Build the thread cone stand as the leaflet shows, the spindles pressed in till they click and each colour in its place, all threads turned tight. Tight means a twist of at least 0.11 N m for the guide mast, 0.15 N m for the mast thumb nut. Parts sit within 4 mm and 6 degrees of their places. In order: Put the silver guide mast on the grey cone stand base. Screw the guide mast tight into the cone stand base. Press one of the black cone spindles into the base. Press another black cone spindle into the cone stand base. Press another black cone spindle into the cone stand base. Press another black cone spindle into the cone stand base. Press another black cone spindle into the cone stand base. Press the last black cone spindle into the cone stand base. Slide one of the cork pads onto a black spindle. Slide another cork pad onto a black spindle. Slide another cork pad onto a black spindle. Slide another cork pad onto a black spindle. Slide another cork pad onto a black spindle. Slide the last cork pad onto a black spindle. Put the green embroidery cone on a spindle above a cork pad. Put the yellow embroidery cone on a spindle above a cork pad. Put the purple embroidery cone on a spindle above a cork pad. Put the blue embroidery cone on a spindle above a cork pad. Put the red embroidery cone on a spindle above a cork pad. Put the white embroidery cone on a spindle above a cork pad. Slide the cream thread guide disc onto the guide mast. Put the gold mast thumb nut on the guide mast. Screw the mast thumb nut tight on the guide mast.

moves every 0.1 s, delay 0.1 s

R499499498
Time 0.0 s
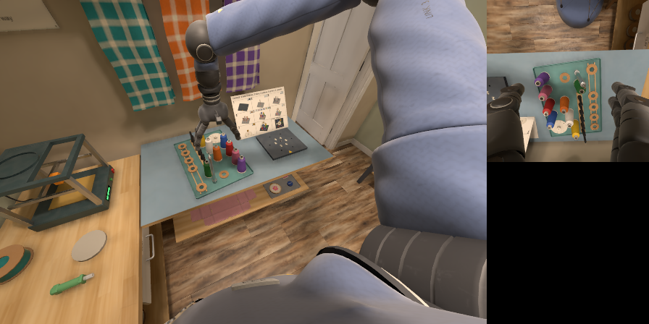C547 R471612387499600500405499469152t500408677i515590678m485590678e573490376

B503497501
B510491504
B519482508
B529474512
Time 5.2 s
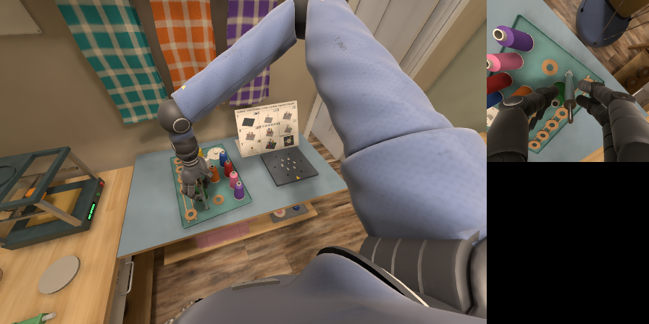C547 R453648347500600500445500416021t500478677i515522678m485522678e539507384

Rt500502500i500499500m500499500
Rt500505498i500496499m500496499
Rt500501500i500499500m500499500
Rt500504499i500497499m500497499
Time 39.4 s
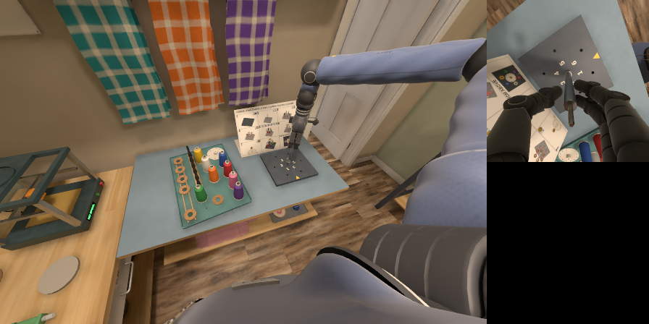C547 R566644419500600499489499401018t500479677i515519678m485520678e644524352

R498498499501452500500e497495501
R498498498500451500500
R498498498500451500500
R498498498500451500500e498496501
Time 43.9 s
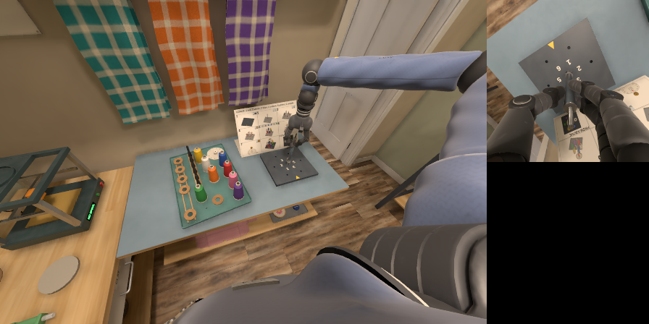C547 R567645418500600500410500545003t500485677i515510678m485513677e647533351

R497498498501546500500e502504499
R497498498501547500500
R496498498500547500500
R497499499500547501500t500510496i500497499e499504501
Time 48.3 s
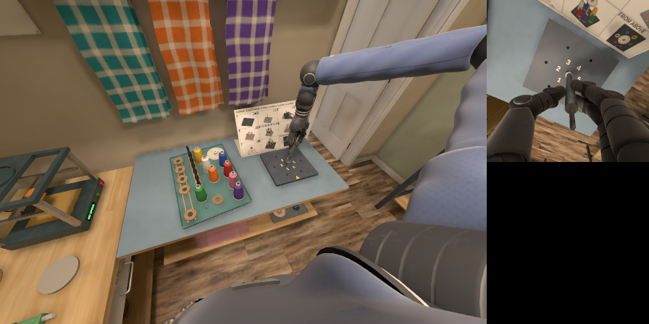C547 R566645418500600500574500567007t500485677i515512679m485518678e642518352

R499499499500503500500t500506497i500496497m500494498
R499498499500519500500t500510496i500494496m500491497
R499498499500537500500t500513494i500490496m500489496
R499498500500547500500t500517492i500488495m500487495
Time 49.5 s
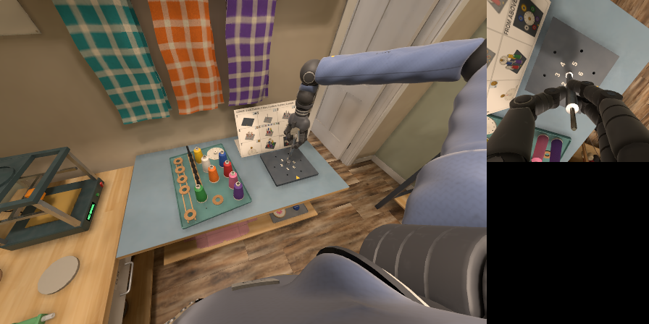C547 R566645419500600500551500414000t500488675i515508676m485514677e644525352

R499498497500549500500
R499497497500549500500e502507500
R499497497500549500500
R498498497500548500500
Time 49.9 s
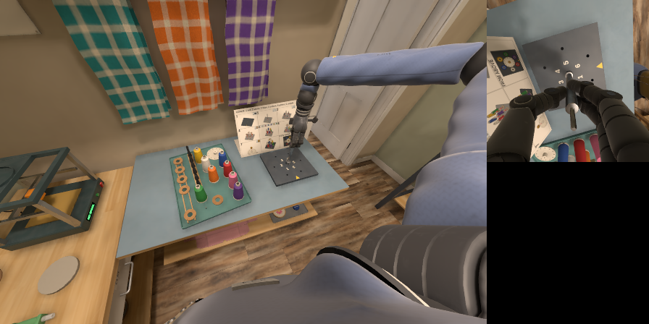C547 R567645419500600500471500404000t500488676i515507676m485514677e645528352

R498498496500547500500e501505500
R497497497500547500500e499502501
R497498497500547500500
R497498497500546500500
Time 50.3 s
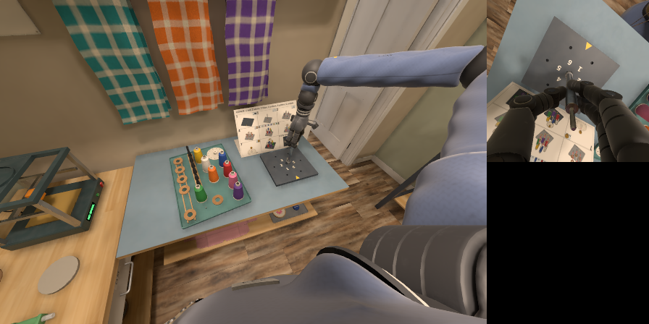C547 R567645419500600500420500440000t500488676i515507676m485513677e646530351

R496498497500546500500e500506501
R496498497500547500500e501504500
R496498498500545500500e500505501
R496498498500535500500e500505501
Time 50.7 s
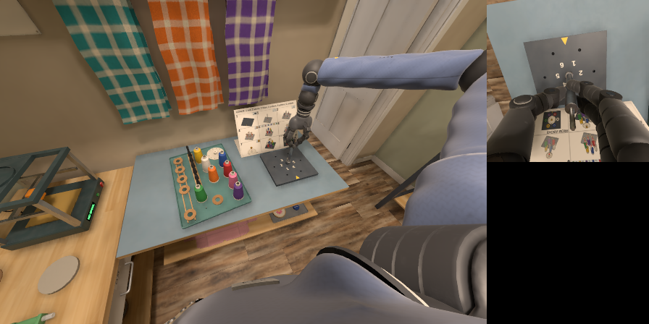C547 R567645418500600500400500505000t500487676i515507676m485513677e647532351

R496498499500525500500e501503500
R496498499500520500500
R496498499500519500500e498496501
R496497499500518500500e497491501
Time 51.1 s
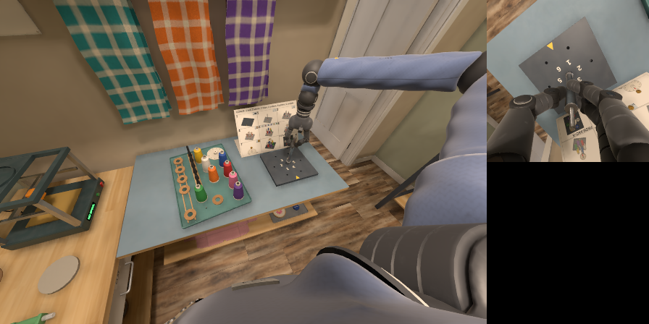C547 R567645418500600500408500539000t500487676i515507676m485513677e647531351

R496497499500518500500e498495501
R496498500501519500500
R496498500501519501500
R497497500500519501500
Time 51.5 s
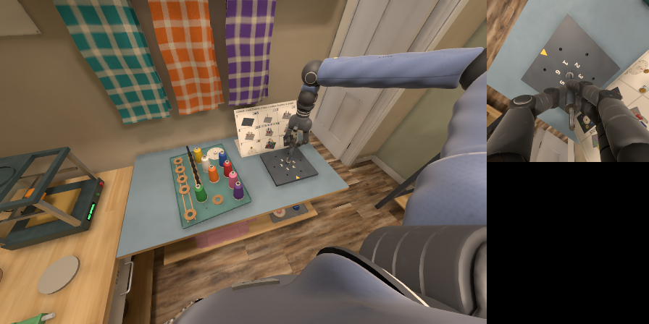C547 R567645418500600500423500563000t500487676i515506676m485513677e647531351

R497498500500520500500e498501502
R496498500501520500500
R496497500501519500500t500524487i500487493
R497497500500519501500
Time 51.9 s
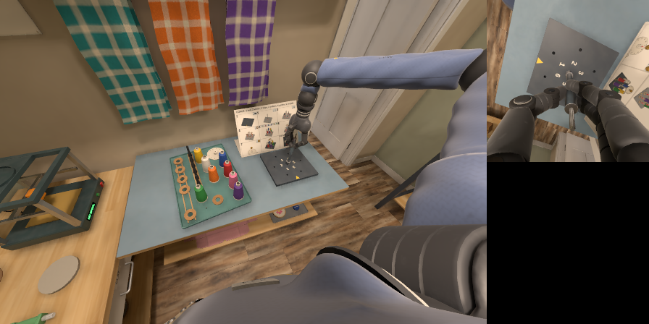C547 R567645418500600500447500585000t500487676i515505676m485514677e647531352

R497498500500518501500
R497497500500511500500
R497497500500504500500
hold
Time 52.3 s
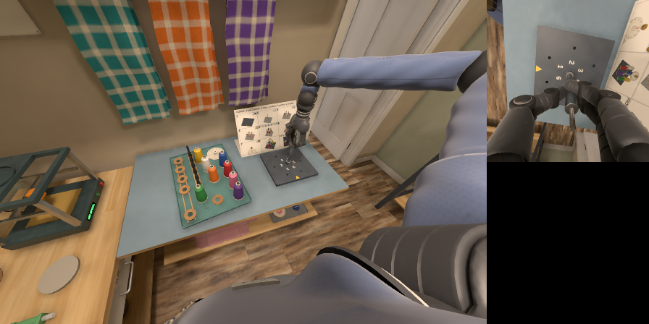C547 R567645417500600499460501592000t500488676i515504675m485514677e647532352

hold
Rt500521489i500491495m500484493
Rt500510495i500501499m500492497
Rt500496500i500512502m500502500
Rt500492501i500515503m500506501
Rt500491501i500517504m500506501
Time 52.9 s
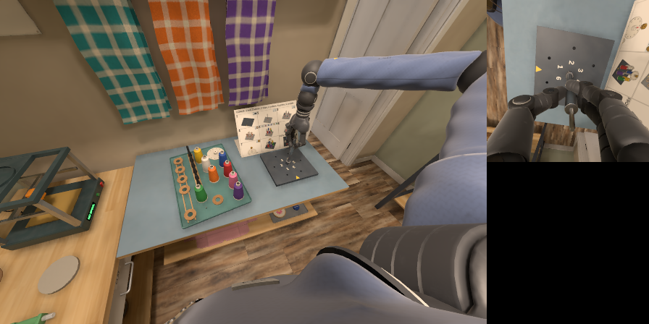C547 R566645418500600500460500592008t500483676i515511676m485516678e647532352

Rt500493501i500513503m500505501
Rt500498500i500504500m500502500
Rt500501500i500499500
R500498499501490500500m500499500e499497500
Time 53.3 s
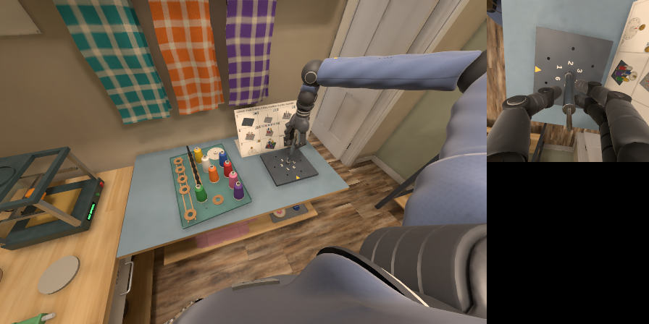C547 R567645418500600500460500591020t500478677i515521678m485520678e647532351

R500498499501471500500
R500498500500458500500
R500499500500455500500e498496501
R500499500500454500500
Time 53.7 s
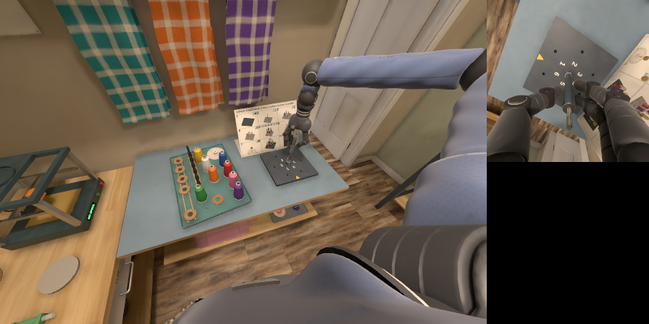C547 R567645418500600500418500557018t500479677i515520679m485520678e646530351

R500498499500454500500
R500498500500454500500e497498502
R500498500500454500500
R499498500500460500500t500505500i500494500m500494500
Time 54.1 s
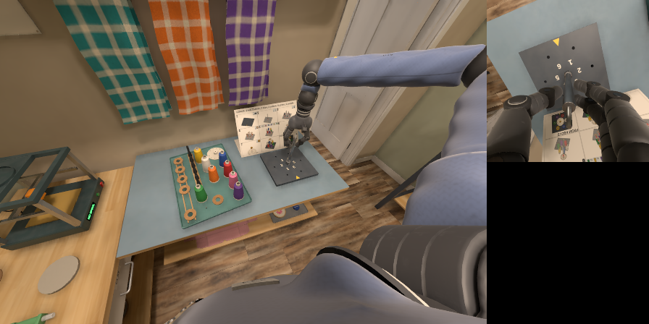C547 R567645419500600500401500483018t500479677i515520679m485519678e646528351

R499498499500471500500e498497501
Rt500505500i500494500m500494500
R499498498501504500500t500501500i500494500m500494500
R499498498501515500500i500494500m500494500
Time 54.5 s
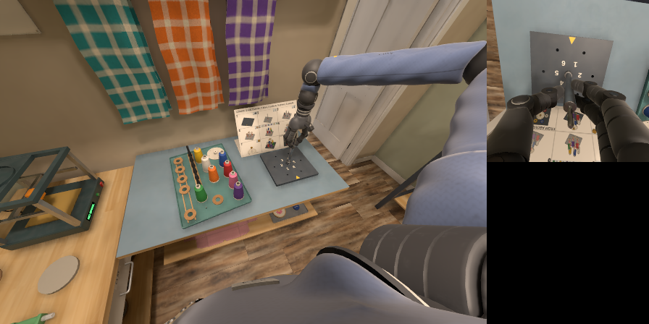C547 R567644419500600500405500469008t500483677i515513679m485513679e646527351

R499498498500519500500t500500499i500499499m500494499
R499499498500519500500t500512495i500493496m500493496
R499499498500519500500t500522490i500486493m500487493
R499498498500519500500t500523490i500485493m500487493e499501501
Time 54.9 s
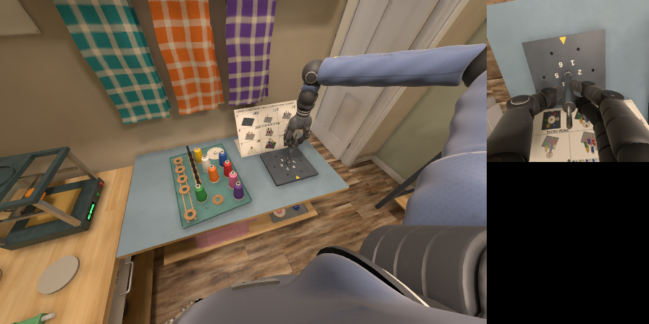C547 R567645419500600500400500497003t500484676i515510678m485509677e646529351

R499498498500519500500t500521491i500486494
R498497497500519500500t500522490i500484493m500487494
R498497497500519500500t500524488i500482491m500484492
R498498498500519500500t500525487i500481491m500482492
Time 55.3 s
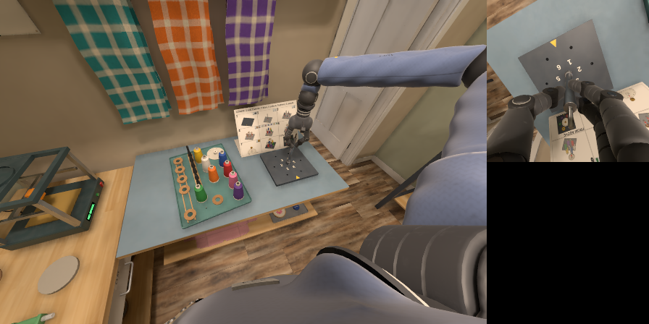C547 R567645418500600500403500525001t500485676i515509677m485509677e646529351

R498497498500520500500i500482491
R498497498500520500500e499501501
R498497498500519500500
R498497498500515500500
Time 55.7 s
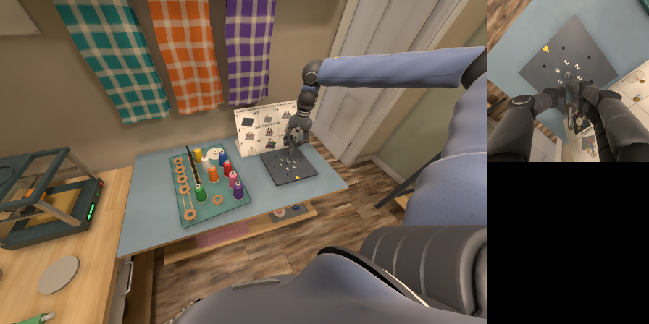C547 R567645418500600500414500552000t500485676i515506676m485510678e646529351

hold
R498497499500502500500
hold
hold
R498497499500507500500
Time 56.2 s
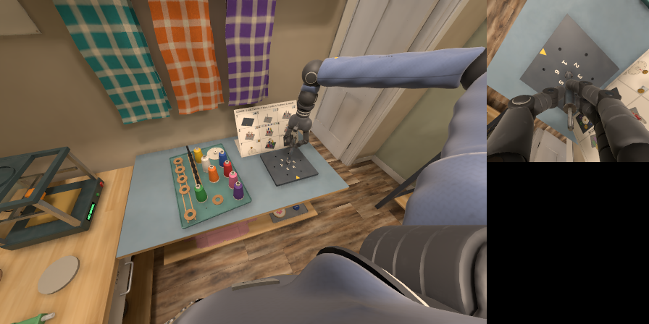C547 R567645418500600500418500557000t500485676i515505676m485510678e646530351

R498497499500514500500
R498497498500517500500
R498497498500518500500
R498497499500518501500e500500500
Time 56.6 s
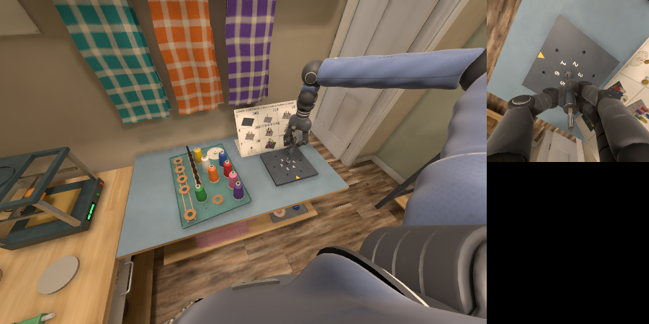C547 R567645418500600500433500574000t500486676i515504676m485511678e647531351

R498497499500517501500
R498497499500517500500
R498497499499516500500i500489494m500479490
R497497499499510501500
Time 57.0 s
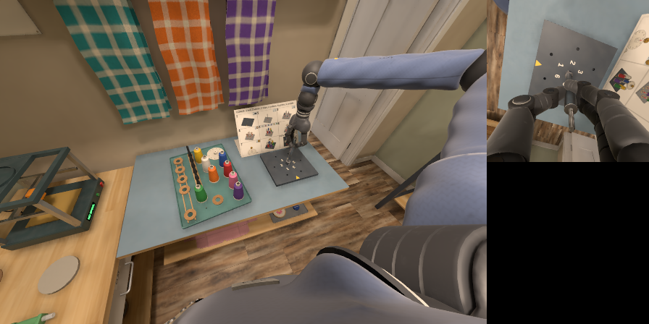C547 R567645418501600500450500587000t500487675i515502675m485512678e646531351

hold
hold
R498496500500500500500i500490494m500479490
Rt500516492i500496497m500485493
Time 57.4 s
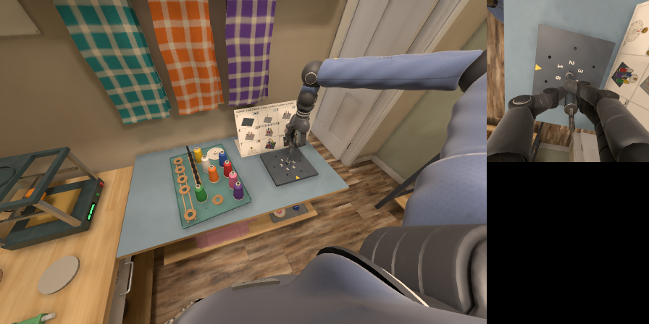C547 R567645417500600500456500590000t500487675i515502675m485512678e647531351

Rt500503498i500508501m500498497
Rt500494501i500516503m500506500
Rt500492501i500518503m500507500
Rt500492502i500519504m500506501
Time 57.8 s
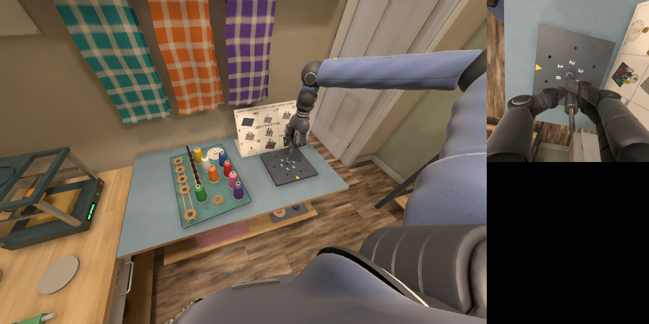C547 R566645418500600500456500590007t500483676i515509676m485517678e646531352

Rt500496501i500510502m500503500
Rt500499500i500502500m500501500
R500499498500497500500t500501500i500498500m500499500
R500499498500481500500
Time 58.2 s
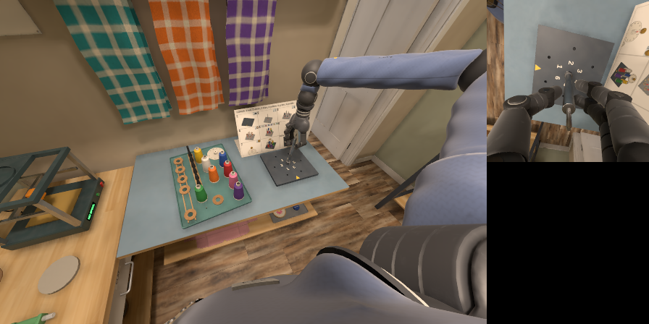C547 R567645418500600500455500589020t500478677i515522678m485520678e647531351

R500498499500464500500e500499500
R500498500500457500500
R500498500500456500500e498496501
R500499500500455500500
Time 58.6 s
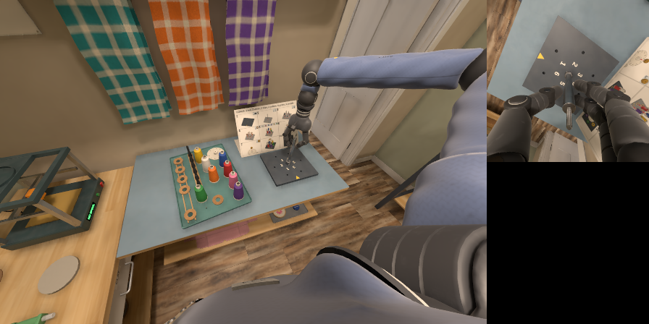C547 R567645418500600500416500555018t500479677i515520678m485519678e646530351

R500498500501456500500e499496500
R499498500500456500500
R499498499500457500500t500505500i500495500m500495500
R499498499500466500500t500506500i500494500e500499500
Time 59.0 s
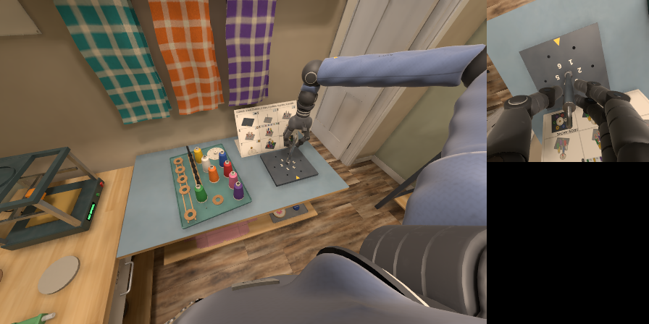C547 R567645419500600500401500483016t500480677i515519678m485518678e646528352

R499498499500478500500t500506500i500494500m500494500
R499498499500496500500t500500499i500494500m500494500
R499498498500511500500t500500499i500494500m500494500
R499498498500518500500i500499499m500497499e499502501
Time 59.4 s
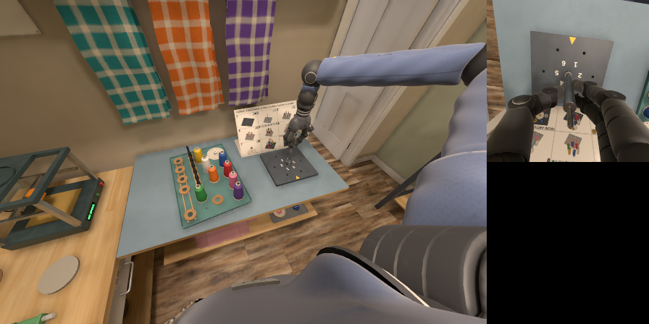C547 R567645419500600500405500469008t500482677i515513679m485513679e646528352

R499498498500519500500t500512496i500493497m500493497
R499498498501519500500t500522490i500487493m500487493
R499498498501519500500t500529486i500481491m500481491
R499498498500519500500i500481491m500482491
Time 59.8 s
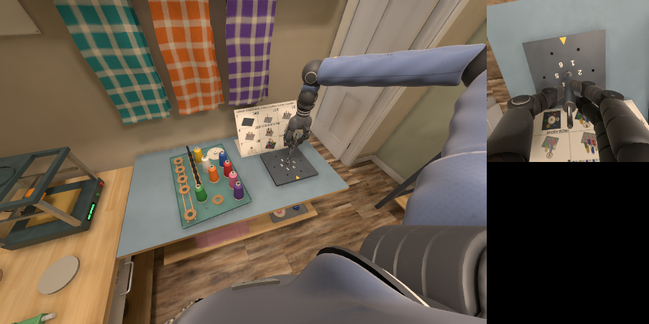C547 R567645418500600500400500497002t500485676i515510677m485509677e646529351

R498498498500519500500t500526487e499501501
R498498497500519500500
R497498497500520500500
R498498498500520500500
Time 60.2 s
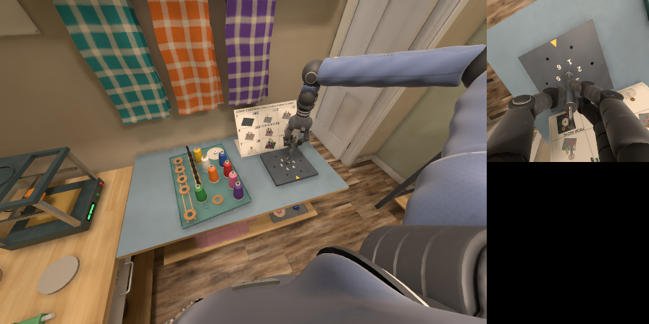C547 R567645418500600500403500525000t500486676i515509677m485508677e646529351

R498497498500519500500
R497497498500519500500
R497498498500518500500e499501501
R498498499500512500500
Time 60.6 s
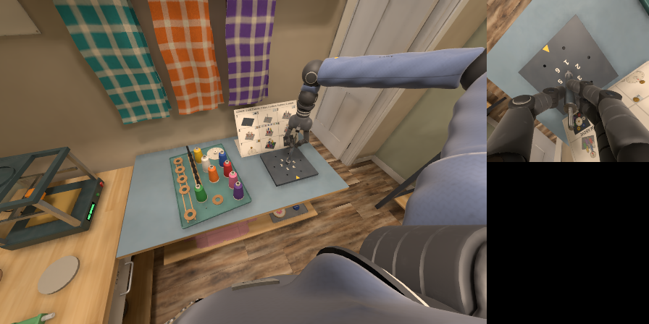C547 R567645418500600500414500551000t500486676i515506676m485510677e646530351

R498497499
hold
hold
R498497499500508500500
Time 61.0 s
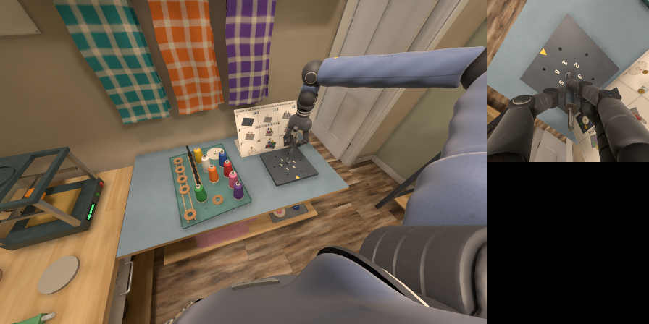C547 R567645418500600500418500557000t500486676i515505676m485511677e646530351

R498497499500515500500
R498497499500517500500
R498497499500517501500
R497497499500517501500
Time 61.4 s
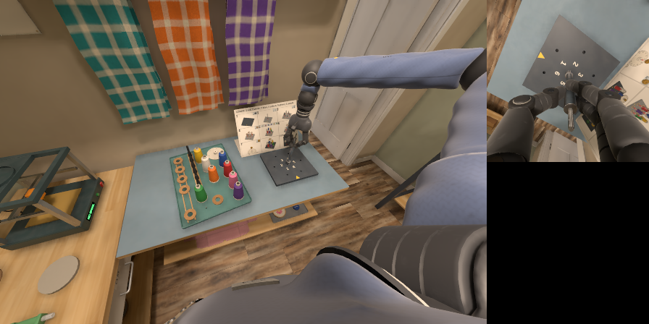C547 R567645418500600500430500572000t500486676i515504676m485511677e647531351

R497497499500517500500e498500502
R497497499500517500500
R497497499500516500500
R498497500500510501500
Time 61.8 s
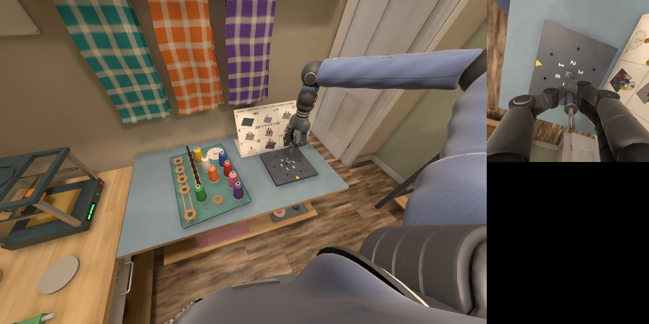C547 R567645417500600500450500587000t500487676i515502675m485512678e646531351

R498497500500504501500
hold
hold
Rt500521489i500493495m500481492
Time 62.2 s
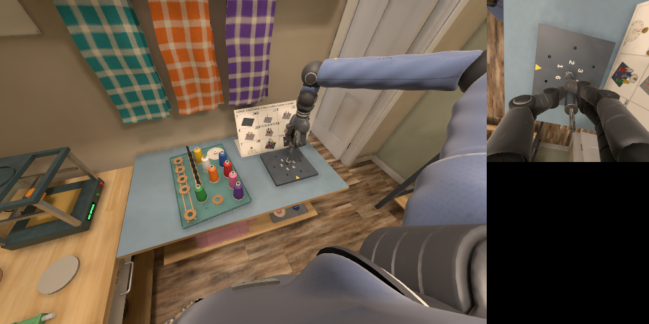C547 R567645417500600500455500589000t500487676i515503675m485513678e647532351

Rt500510495i500502499m500491496
Rt500497499i500513502m500503499
Rt500492501i500517503m500507500
Rt500492501i500519504m500507501
Rt500493502i500516504m500505501
Rt500498500i500505501m500502500
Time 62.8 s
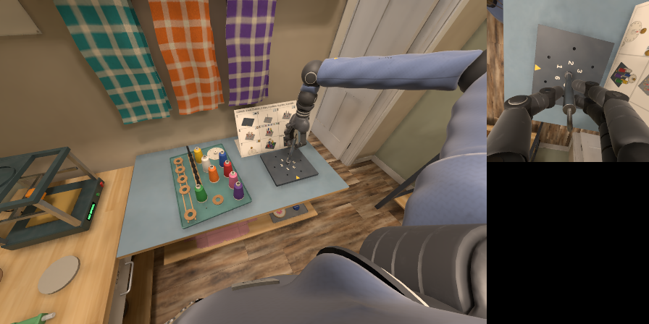C547 R567645418500600500455500590019t500479677i515521678m485520678e647531351

Ri500499500m500499500
R499488498t500501500m500499500
R499471498
R499457498e500484496
